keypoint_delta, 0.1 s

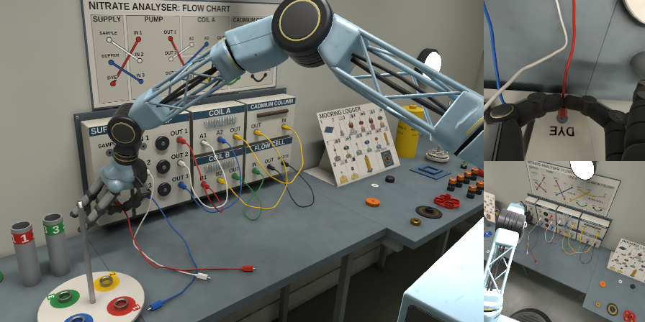R -314 539 972, -19 95 22, -77 -1 -63, 0, tips 0 -14 158, 30 116 164, 0 9 160, -30 115 165. Base. Camera 652, 1 37 93, 100 -3 0

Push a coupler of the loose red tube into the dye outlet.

R496503505504501502497500497t500502499i500503497m500495497r500504496 B500500500
